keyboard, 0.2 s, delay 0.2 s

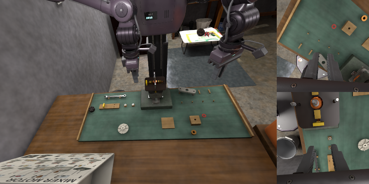R -64 419 477, 1 100 0, -3 0 -100, 32. L 273 393 413, -1 100 0, -88 0 -47, 16. Base. Camera 623, -9 74 67, 99 13 0

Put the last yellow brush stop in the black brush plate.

R> a36 f24 s3 z6
